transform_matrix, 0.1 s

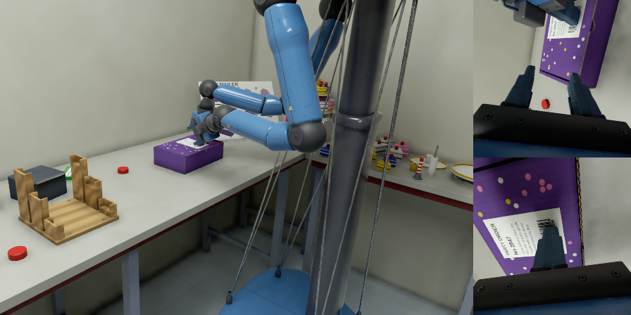R 489 -8 86, 14 0 -99, -99 -1 -14, 0. L 422 111 160, 80 -32 -50, -53 -1 -85, 50. Camera -442 1144 559, 51 -79 -34, -82 -56 6
right matrix: 0.008 -0.990 0.141 0.489 -1.000 -0.008 0.000 -0.008 0.001 -0.141 -0.990 0.086; gripper: 0.000
left matrix: -0.264 -0.534 0.803 0.422 -0.949 -0.007 -0.316 0.111 0.174 -0.846 -0.505 0.160; gripper: 0.050

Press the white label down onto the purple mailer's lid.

right matrix: 0.007 -0.990 0.142 0.490 -1.000 -0.007 0.000 -0.009 0.001 -0.142 -0.990 0.117; gripper: 0.040
left matrix: -0.264 -0.534 0.803 0.422 -0.948 -0.008 -0.317 0.111 0.175 -0.845 -0.505 0.160
